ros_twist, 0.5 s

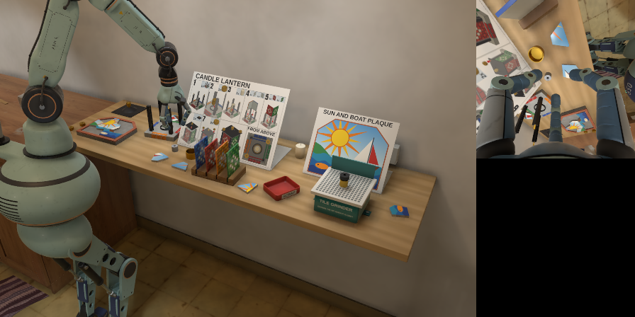R 280 -272 160, 1 1 -100, -53 85 0, 50, tips 0 -33 146, 29 17 146, -28 17 146. Base. Camera -874 -1161 848, 76 41 -51, 47 -88 -2

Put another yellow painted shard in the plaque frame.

twist: {linear: {x: -0.043, y: -0.273, z: 0.000}, angular: {x: 0.00, y: 0.01, z: -0.47}}
gripper: {position: 0.050}
thumb: {thumb_x: 0.000, thumb_y: 0.000, thumb_z: 0.000}
index: {index_x: 0.000, index_y: 0.000, index_z: 0.000}
middle: {middle_x: 0.000, middle_y: 0.000, middle_z: 0.000}
cmd_vel: {linear: {x: 0.000, y: 0.000}, angular: {z: 0.000}}
